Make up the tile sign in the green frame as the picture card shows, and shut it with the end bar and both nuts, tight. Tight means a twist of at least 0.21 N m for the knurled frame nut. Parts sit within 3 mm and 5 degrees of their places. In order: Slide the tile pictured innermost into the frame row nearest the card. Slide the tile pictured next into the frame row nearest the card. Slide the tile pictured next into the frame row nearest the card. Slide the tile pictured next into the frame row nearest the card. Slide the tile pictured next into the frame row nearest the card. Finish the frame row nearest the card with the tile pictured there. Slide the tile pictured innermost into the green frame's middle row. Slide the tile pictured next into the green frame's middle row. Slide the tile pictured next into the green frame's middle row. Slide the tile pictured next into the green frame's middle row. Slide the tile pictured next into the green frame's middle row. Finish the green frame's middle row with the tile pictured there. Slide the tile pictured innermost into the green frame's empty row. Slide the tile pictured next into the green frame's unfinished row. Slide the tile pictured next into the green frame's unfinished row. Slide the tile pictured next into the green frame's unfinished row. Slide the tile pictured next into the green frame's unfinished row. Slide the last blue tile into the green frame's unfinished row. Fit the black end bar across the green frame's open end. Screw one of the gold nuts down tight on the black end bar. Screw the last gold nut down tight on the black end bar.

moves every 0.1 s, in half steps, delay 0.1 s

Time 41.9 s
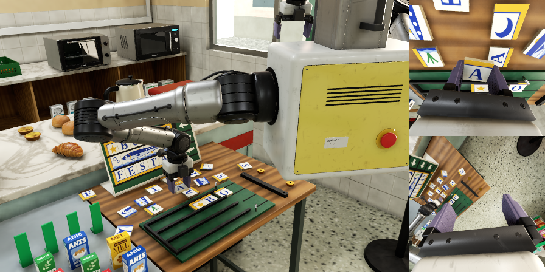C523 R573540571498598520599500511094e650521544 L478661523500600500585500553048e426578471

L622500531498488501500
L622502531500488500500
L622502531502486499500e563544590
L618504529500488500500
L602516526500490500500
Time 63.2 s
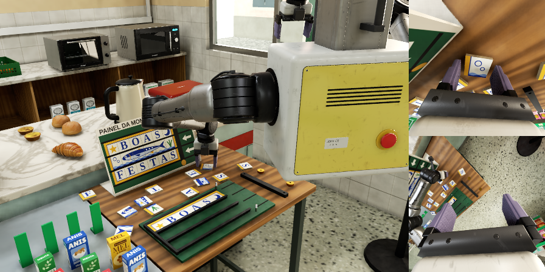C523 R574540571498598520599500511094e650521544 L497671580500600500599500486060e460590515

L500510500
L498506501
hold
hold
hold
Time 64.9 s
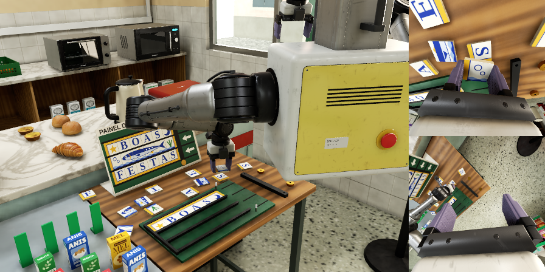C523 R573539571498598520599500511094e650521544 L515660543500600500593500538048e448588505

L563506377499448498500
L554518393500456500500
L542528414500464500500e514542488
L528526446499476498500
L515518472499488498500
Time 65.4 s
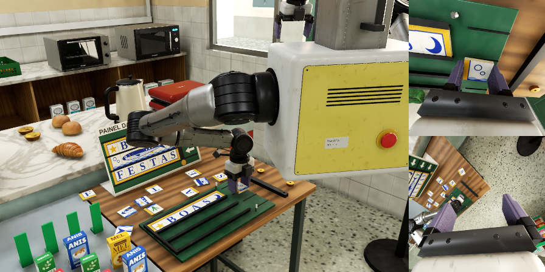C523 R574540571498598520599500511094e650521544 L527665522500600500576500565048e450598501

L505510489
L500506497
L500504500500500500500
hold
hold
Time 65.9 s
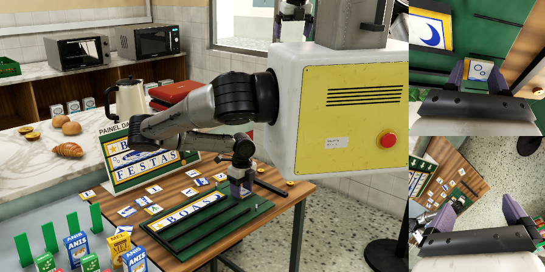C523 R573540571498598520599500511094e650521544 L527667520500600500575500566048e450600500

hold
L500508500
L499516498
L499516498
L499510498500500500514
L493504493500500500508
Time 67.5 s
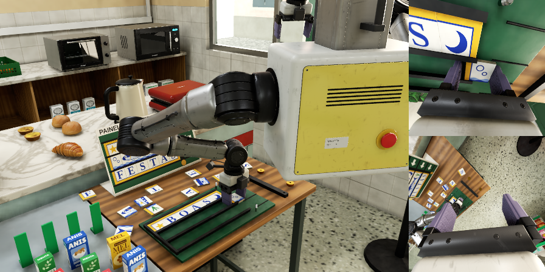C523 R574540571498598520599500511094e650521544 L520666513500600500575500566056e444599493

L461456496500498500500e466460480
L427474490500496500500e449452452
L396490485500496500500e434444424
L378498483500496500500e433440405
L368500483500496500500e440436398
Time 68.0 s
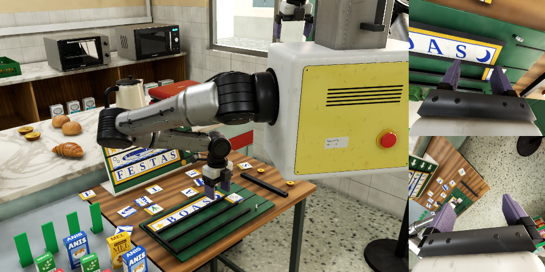C523 R573540571498598520599500511094e650521544 L499661511500600500573500568060e430585478

L368500483500496500500e450434398
L370500482500494500500
L368500483498494501500
L368500483498496501500
L368500483500496500500
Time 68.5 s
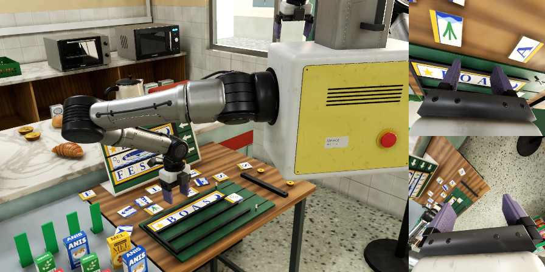C523 R573540571498598520599500511094e650521544 L464661506500600500570500571060e421570453

L371500483500494500500
L374502484
L390512487501496502500
L413522488501496502500
L445522492
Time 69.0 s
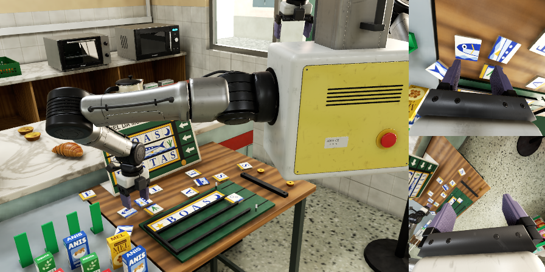C523 R573540571498598520599500511094e650521544 L433664501500600500567500574060e420563442

L470516496
L490510500
L497508500
L500504500
hold
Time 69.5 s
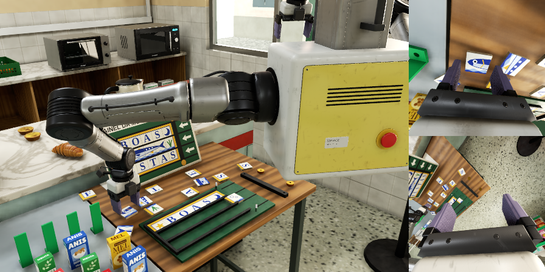C523 R573540571498598520599500511094e650521544 L429666501500600500567500574060e420564442

hold
hold
L501514502
L500528503
L501528502
L500518500500500500479
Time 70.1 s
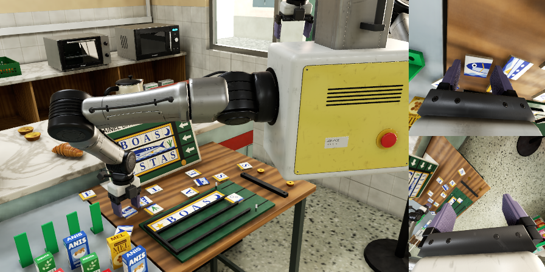C523 R574539571498598520599500511094e650521544 L429671501500600500567500574060e420566445

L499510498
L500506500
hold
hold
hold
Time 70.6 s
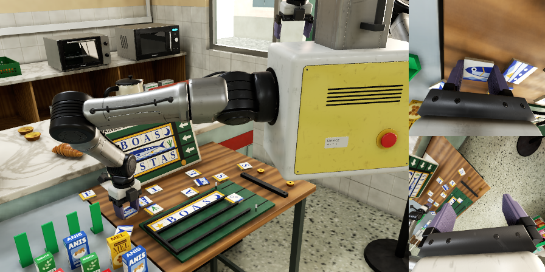C523 R573540571498598520599500511094e650521544 L430672501500600500567500574049e420567446

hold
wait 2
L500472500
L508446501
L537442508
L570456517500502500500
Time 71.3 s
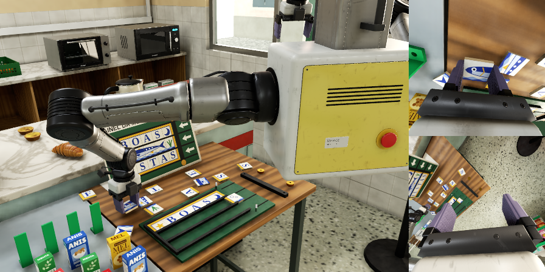C523 R573540571497598520599500511094e650521544 L435662502500600500567500574049e420563442

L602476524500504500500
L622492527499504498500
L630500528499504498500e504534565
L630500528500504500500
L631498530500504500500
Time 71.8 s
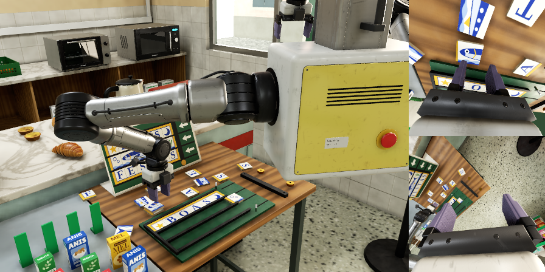C523 R573540571498598520599500511094e650521544 L464660509499600500570500572039e421570455

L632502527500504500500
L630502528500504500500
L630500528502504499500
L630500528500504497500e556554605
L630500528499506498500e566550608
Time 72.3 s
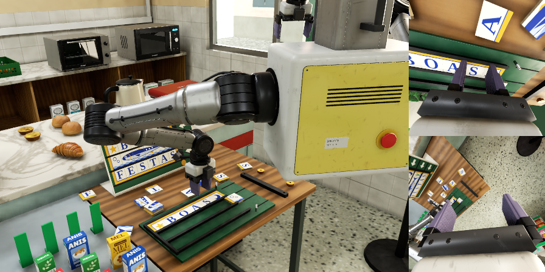C523 R573539571498598520599500511094e650521544 L502661518500600500573500569039e431585481

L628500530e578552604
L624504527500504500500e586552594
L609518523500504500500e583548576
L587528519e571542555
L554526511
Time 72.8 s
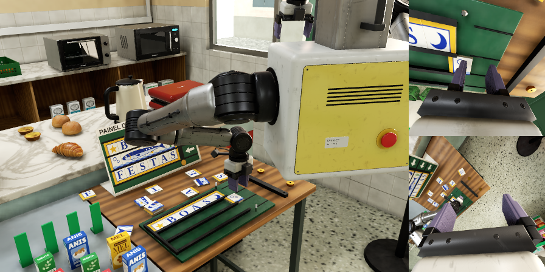C523 R574540571498598520599500511094e650521544 L530665524500600500575500567039e452598503

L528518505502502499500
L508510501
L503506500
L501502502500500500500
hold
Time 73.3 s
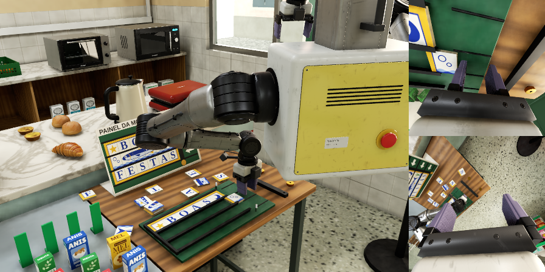C523 R573540571498598520599500511094e650521544 L533667525500600500575500566039e456601505

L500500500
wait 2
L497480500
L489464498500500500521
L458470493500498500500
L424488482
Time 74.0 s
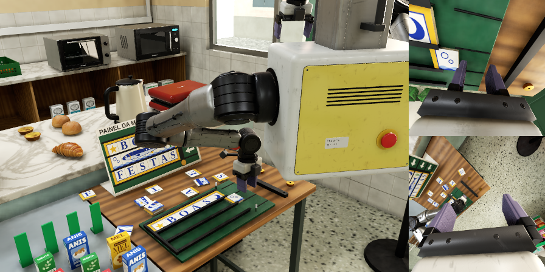C523 R574539571498598520599500511094e650521544 L529662524500600500575500567042e452598503

L390496472498496501500e419456430
L369500470500496503500e411446411
L360500471500496503500e415444396
L359500467500496503500e427440393
L361500466500494503500
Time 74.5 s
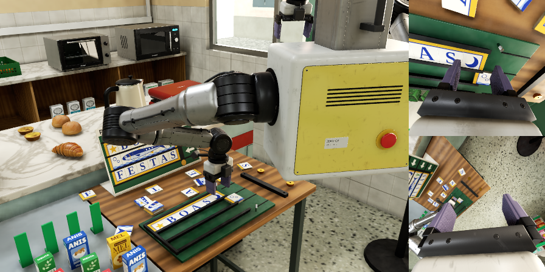C523 R573539571497598520599500511094e650521544 L499661517499600500573501569060e430584479

L360500469
L362500470500496503500
L366500469500496503500
L384506474501496502500
L406512481500496500500
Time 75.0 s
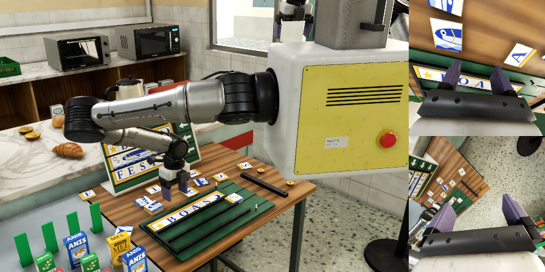C523 R573540571497598520599500511094e650521544 L460662508497600500570502572060e421570453

L440512488
L468510493
L489508498
hold
L500502500
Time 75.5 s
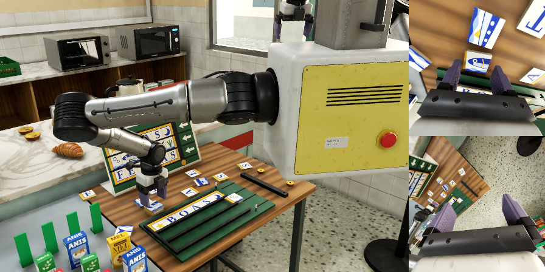C523 R573539571498598520599500511094e650521544 L451664506497600500569502572060e421568449

hold
hold
hold
L501516502499500498500
L500530503498500497500
L500528500498500497500
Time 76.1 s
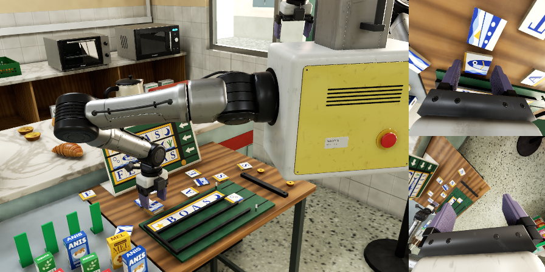C523 R573540571498598520599500511094e650521544 L451667506498600499569502572060e421570451

L500518500500500497479
L500510500
L500506500500500500500
hold
hold
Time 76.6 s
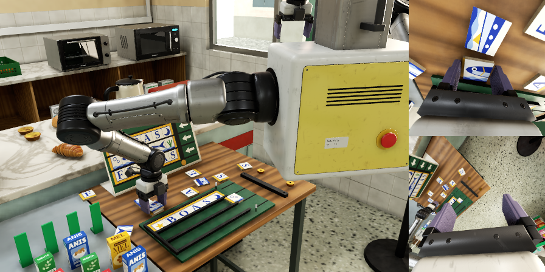C523 R573539571498598520599500511094e650521544 L451670506499600499569502572054e421571452

hold
hold
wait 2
L503474500
L510450503
L539450510
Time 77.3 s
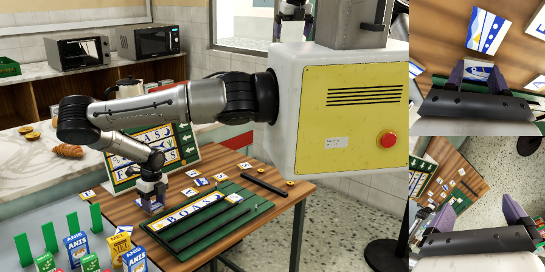C523 R573540571498598520599500511094e650521544 L452665506499600499569502572048e421569450

L575468516500502500500
L612484527500504500500e510528564
L631496530500504500500e519540589
L639500534502506499500
L641500530
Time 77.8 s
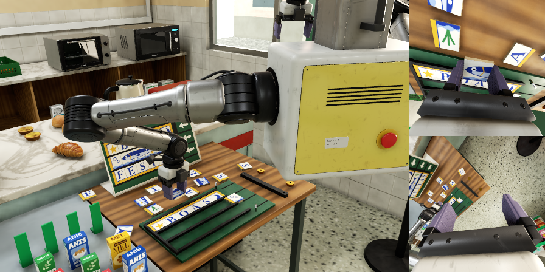C523 R573539571498598520599500511094e650521544 L477661512499600499571502571048e425577467

L641500530500504497500
L641500530502504499500e567558612
L640502531500506500500e579556613
L634504531e588554604
L618514525502504499500e585550582
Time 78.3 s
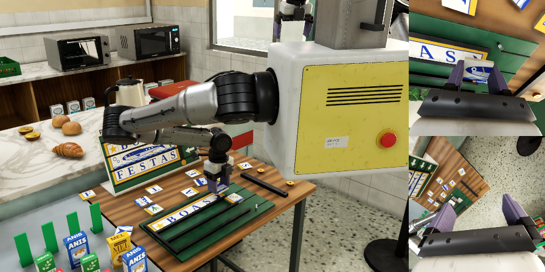C523 R573540571498598520599500511094e650521544 L518661521499600499574501567048e443593496

L594524519e576544559
L560526512e551530535
L529518506
L510510503
L503506500500502500500
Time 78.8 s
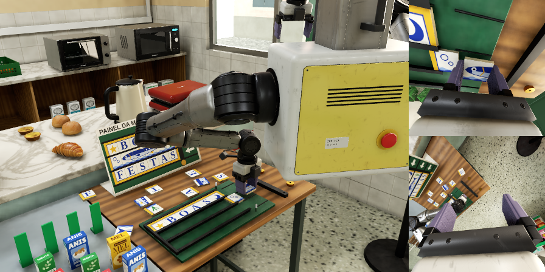C523 R573539571498598520599500511094e650521544 L532666525500600500575500567048e455600506

hold
hold
hold
L500508500
L502516499
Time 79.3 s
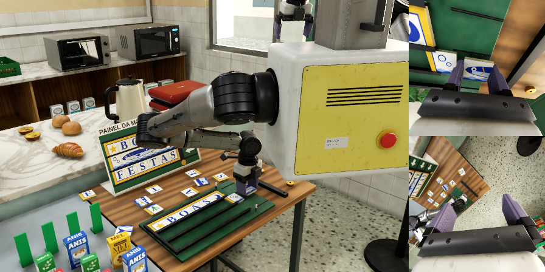C523 R573540571498598520599500511094e650521544 L533668525500600500575500566048e456600506

L502516499
L497510500500500500514
L490506490499500498508
L479504481
L468504471
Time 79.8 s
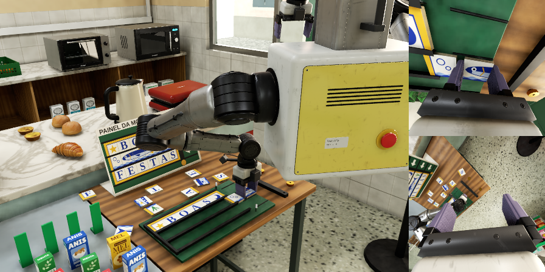C523 R574539571498598520599500511094e650521544 L531669523500600500575500566048e454601504

L461502466
L460500464
L463500468
L471500476
L480500482
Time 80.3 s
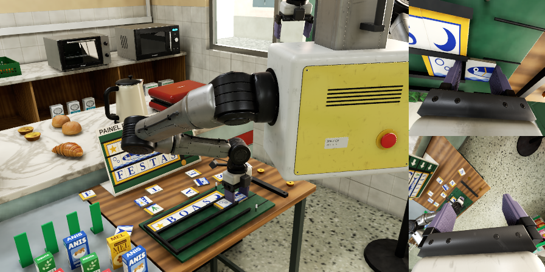C523 R573540571498598520599500511094e650521544 L521669515500600500575500566056e446599495

hold
hold
L500500500
hold
L500496500
L498476501500498500500e497484507
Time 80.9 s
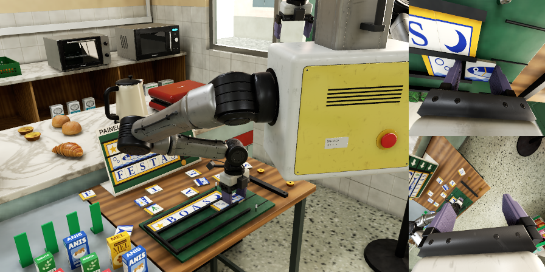C523 R573540571498598520599500511094e650521544 L520669513500600500575500566056e445599494

L494456509500492500504
L476460529500472500500
L458476552500448500500
L441490576500424500500
L428496592500408500500e482482485
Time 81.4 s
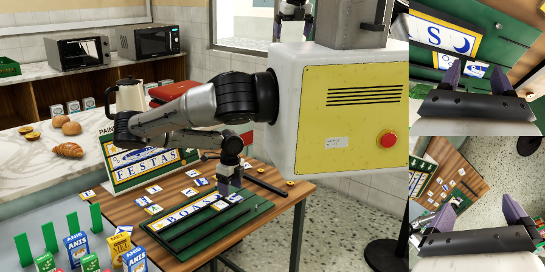C523 R573540571498598520599500511094e650521544 L514661521500600500555500584060e440593491

L424500597500402500500e486484490
L425502595501406502500e495494496
L435512582501418502500e503506500
L450522565500434500500e507508507
L468522542500458500500
